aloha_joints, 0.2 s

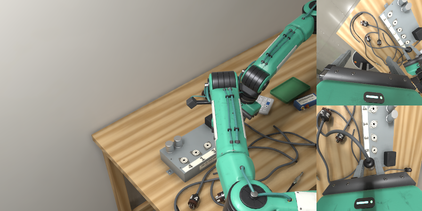R joints 94 49 -101 115 73 -72 7, 584 -204 155, 31 5 -95, 85 -47 25, 30. L joints 99 19 -85 92 99 -97 73, 578 16 294, 0 0 -100, 0 -100 0, 110. Torso joints 632. Camera 392 940 1262, 29 -70 -66, -95 -30 -10
[1.730, 0.335, -1.490, 1.601, 1.723, -1.699, 1.282, 1.00, 1.641, 0.855, -1.761, 2.009, 1.267, -1.259, 0.126, 0.28, 0.632]

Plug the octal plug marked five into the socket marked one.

[1.726, 0.336, -1.492, 1.603, 1.720, -1.695, 1.283, 1.00, 1.600, 0.836, -1.708, 1.945, 1.241, -1.134, 0.169, 0.00, 0.635]
